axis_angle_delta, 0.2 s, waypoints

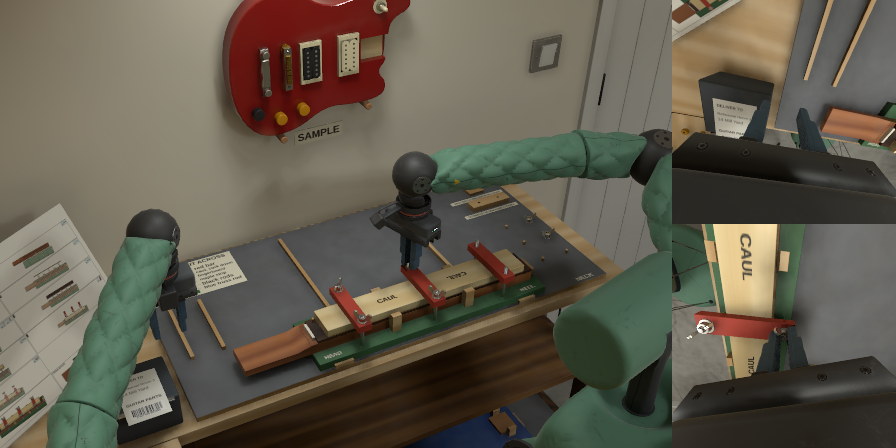R 680 -2 109, 0 0 -100, 94 33 0, 12. L 677 508 134, 0 0 -100, -1 -100 0, 38. Base. Camera -478 721 1150, 74 -35 -57, -44 -90 -1

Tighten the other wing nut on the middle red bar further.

right position: 0.0 -0.1 0.0; rotation: 0.00 0.00 -1.00 27.5; gripper: 0.0
left position: 0.0 0.0 0.0; rotation: 0.87 -0.38 0.31 0.1
base: 0.0 0.0 0.0
